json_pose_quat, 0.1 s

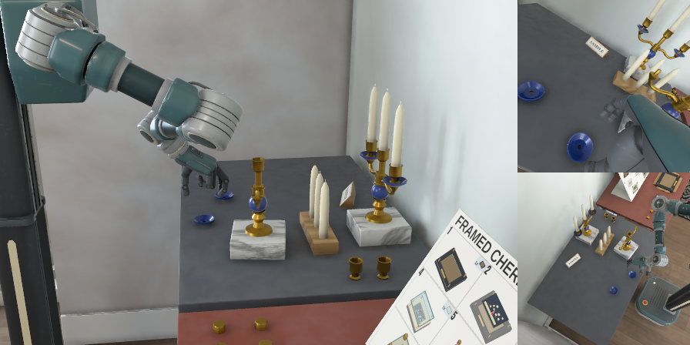R 341 110 98, 1 16 -99, 100 -3 0, 72, tips 15 3 124, 23 90 126, 6 91 125, -10 40 66, -22 39 59. Base. Camera 341 -1331 671, 9 93 -34, 99 -10 -1
{"arm": {"position": [0.341, 0.110, 0.098], "rotation": [0.055, -0.715, -0.694, -0.058], "gripper": 0.072, "thumb": [0.015, 0.003, 0.124], "index": [0.023, 0.090, 0.126], "middle": [0.006, 0.091, 0.125], "ring": [-0.010, 0.040, 0.066], "little": [-0.022, 0.039, 0.059]}, "base": [0.000, 0.000, 0.000]}

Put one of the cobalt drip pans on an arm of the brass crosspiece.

{"arm": {"position": [0.340, 0.113, 0.084], "rotation": [0.055, -0.715, -0.694, -0.061], "middle": [0.006, 0.091, 0.126], "little": [-0.021, 0.039, 0.060]}}
